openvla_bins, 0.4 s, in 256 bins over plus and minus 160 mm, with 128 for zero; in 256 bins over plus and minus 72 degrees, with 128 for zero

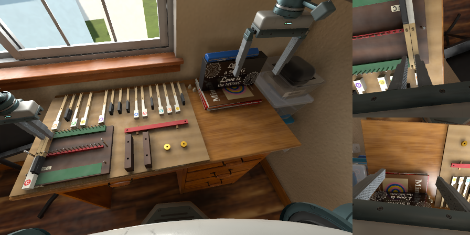R 269 -155 491, 0 61 79, -100 6 -5, 128. L -517 70 582, 0 60 80, -98 15 -11, 19. Base. Camera 576, 0 -61 -79

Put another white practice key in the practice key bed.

128 128 128 128 128 128 255 127 116 120 128 128 128 37 128 128 128
